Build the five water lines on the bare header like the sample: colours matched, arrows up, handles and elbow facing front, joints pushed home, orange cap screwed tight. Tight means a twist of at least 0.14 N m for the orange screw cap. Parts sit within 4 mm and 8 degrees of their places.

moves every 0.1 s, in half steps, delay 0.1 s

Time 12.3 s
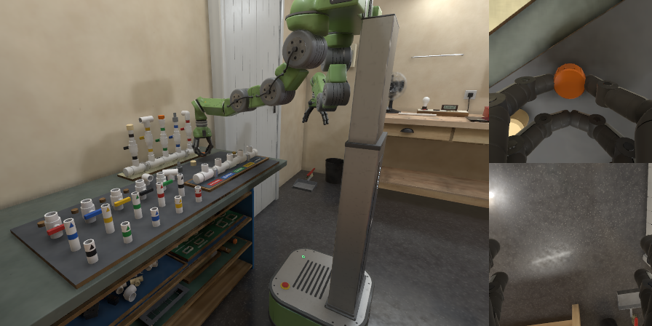C518 R611561655500600500425500566126t518426647i518574647m482574647r482426647e605525583 L444588572500600500591500541022t518518646i518480646m482495641r482505641e501517520

L593476499t500470485i500543475m500525484r500475484
L593476499
L589480500e553518480
L581482500e546516484
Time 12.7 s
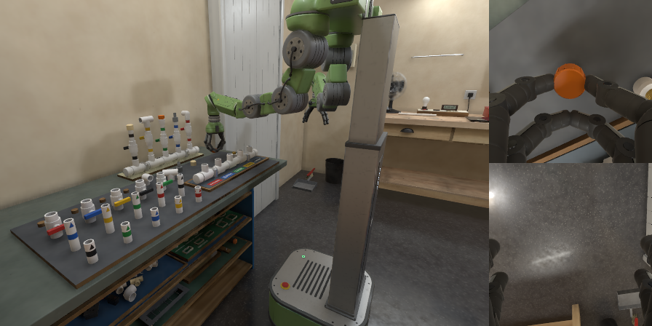C518 R611561655500600500425500566126t518426647i518574647m482574647r482426647e605525583 L461583573499600500591501542022t518518646i518480646m482495641r482505641e514522515

L566486500
L551488499
L531494500t500471485i500542476m500524485r500476485
hold
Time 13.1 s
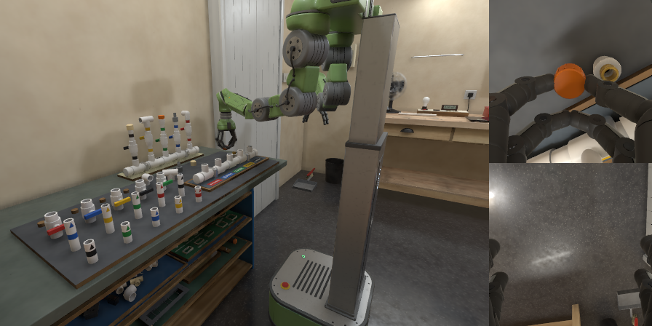C518 R611561655500600500425500566126t518426647i518574647m482574647r482426647e605525583 L475579573499600500591501541022t518518646i518480646m482495641r482505641e522525512

hold
hold
hold
L522500507t500469484i500545473m500527482r500473482
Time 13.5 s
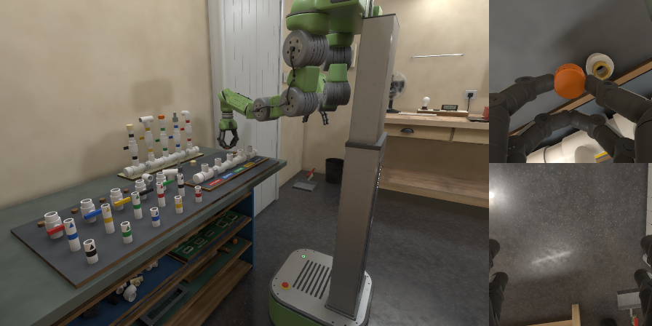C518 R611561655500600500425500566126t518426647i518574647m482574647r482426647e605525583 L477579573500600500591500542022t518518646i518480646m482495641r482505641e523525512

L543502514t500467482i500547470m500529480r500471480
L545510515t500467481i500548469m500530479r500470479
L535516514502500501500
L520520505
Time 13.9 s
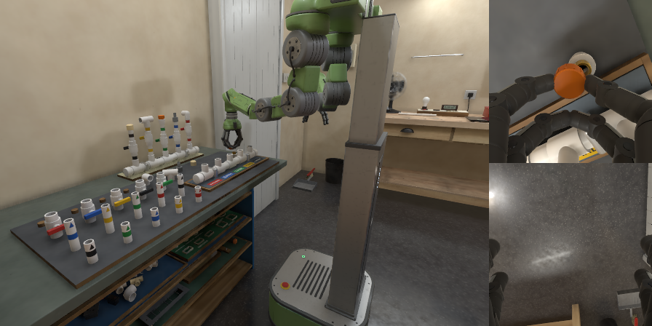C518 R611561655500600500425500566126t518426647i518574647m482574647r482426647e605525583 L483580576500600500591500541022t518518646i518480646m482495641r482505641e526525512

L508518500
L500514498
L500512498
L501510498
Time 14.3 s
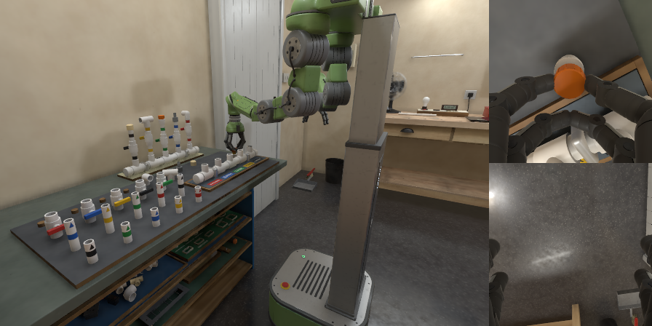C518 R611561655500600500425500566126t518426647i518574647m482574647r482426647e605525583 L485584577499600500591500542022t518518646i518480646m482495641r482505641e527527512

L501506498
hold
hold
L501504496
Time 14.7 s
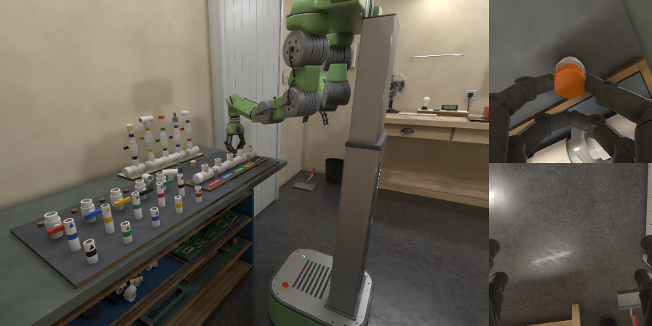C518 R611561655500600500425500566126t518426647i518574647m482574647r482426647e605525583 L485586577499600500591500541022t518518646i518480646m482495641r482505641e527528512

L501508496
L503510495
L502512493500504500500
L498510492500522498500
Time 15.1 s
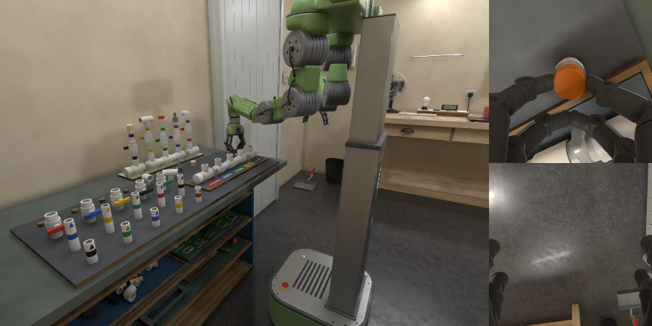C518 R611561655500600500425500566126t518426647i518574647m482574647r482426647e605525583 L485586577499600501591500542022t518518646i518480646m482495641r482505641e527528511

L496510491498544499500
L490510492498574499500
L486510493498596499500
L484510496498608499500
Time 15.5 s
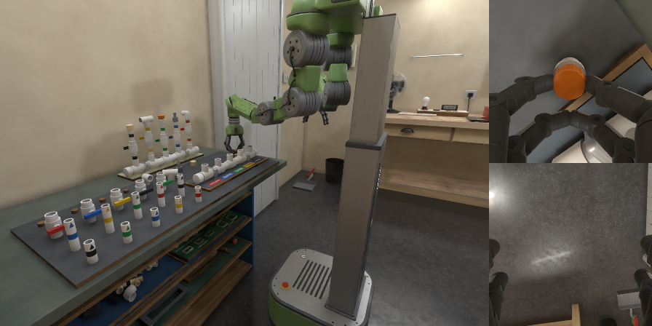C518 R611561655500600500425500566126t518426647i518574647m482574647r482426647e605525583 L484587577499600501599500513022t519517645i518480646m482495641r482505641e526529511

L485510500498610500500
L486510502498612500500
L489510505498610500500
L492510508498610500500
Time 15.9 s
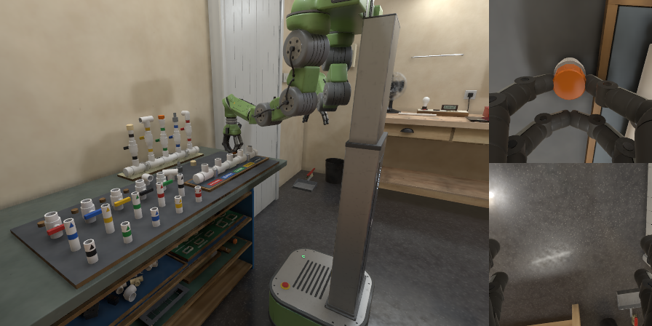C518 R611561655500600500425500566126t518426647i518574647m482574647r482426647e605525583 L481587577500600501580501441022t518517645i518480646m482495641r482505641e524530513

L494510510498610500500
L497512511498612500500
L501512512498612500500
L503510512498610500500
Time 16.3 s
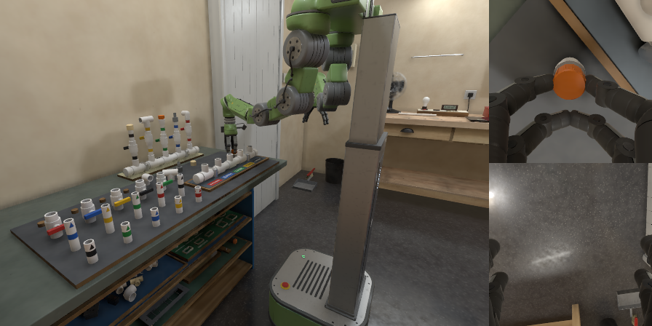C518 R611561655500600500425500566126t518426647i518574647m482574647r482426647e605525583 L479587580500600501525501403022t518517645i518480646m482495641r482505641e522530516

L507512513498610500500
L511512510498612500500
L515512509500612500500
L516512506500612500500
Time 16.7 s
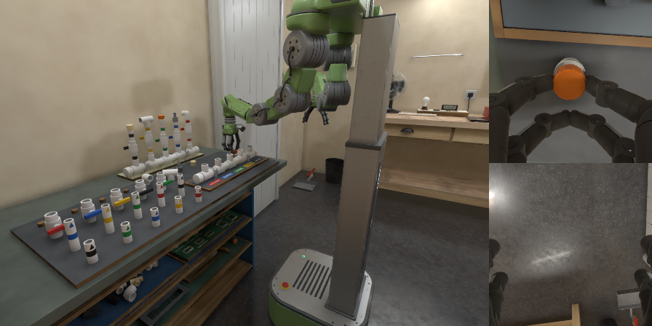C518 R611561655500600500425500566126t518426647i518574647m482574647r482426647e605525583 L479587584500600500441500419022t518517645i518480646m482495641r482505641e521530519

L519512503500610500500
L520512499500610500500
L520512497500612500500
L521512493500610500500
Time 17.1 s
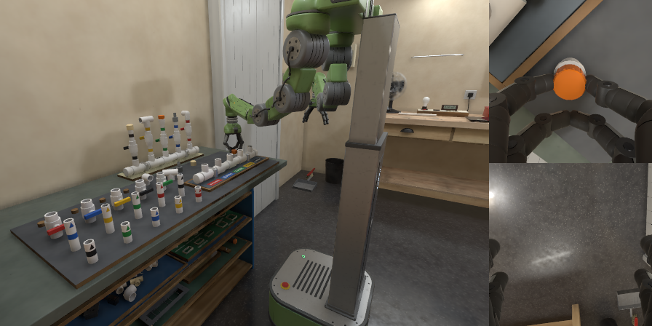C518 R611561655500600500425500566126t518426647i518574647m482574647r482426647e605525583 L482587586500600500401500484022t518517645i518480646m482495641r482505641e522532520

L520512491500610500500
L519512487500610500500
L518512483500610500500
L515512480500612498500
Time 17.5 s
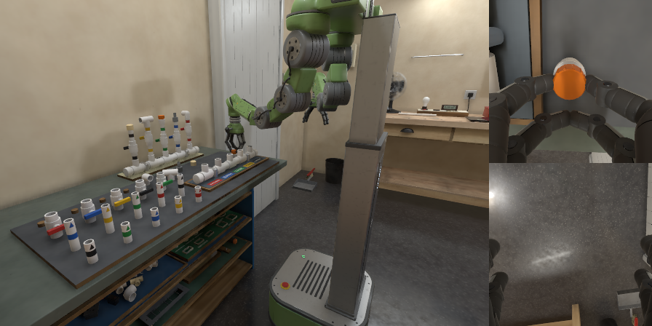C518 R611561655500600500425500566126t518426647i518574647m482574647r482426647e605525583 L486587585499600500419500558022t518517645i518480646m482495641r482505641e525535519

L511512479500608498500
L508512482500588498500
L506512482500566498500
L503512487500536498500
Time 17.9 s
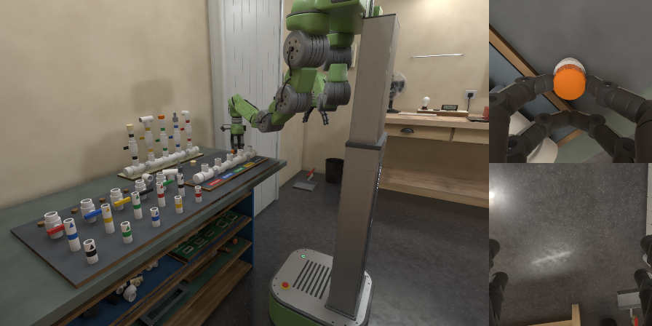C518 R611561655500600500425500566126t518426647i518574647m482574647r482426647e605525583 L488587583499600500478500598022t518517645i518480646m482495641r482505641e526538516

L502512491500514498500
hold
L502512493
Lt500475488i500539479m500523485r500477485
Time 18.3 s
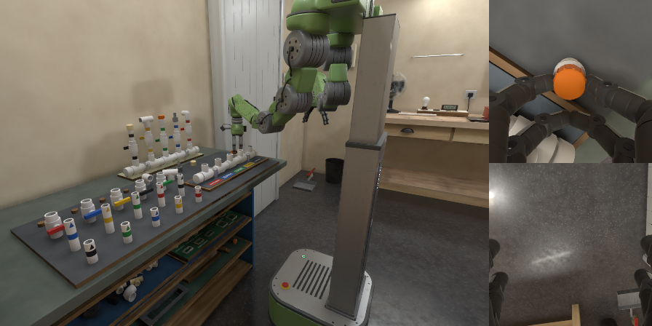C518 R611561655500600500425500566126t518426647i518574647m482574647r482426647e605525583 L488587582498600501494499600022t519517645i518480646m482495641r482505641e527538516

L500506494t500491497i500515496m500509496r500491496
L501500496t500501500i500500501m500500501r500500501
L501500496t500501500i500499500m500499500r500501500
Lt500501499i500498499m500499499r500501499
Lt500501499i500498499m500499499r500501499
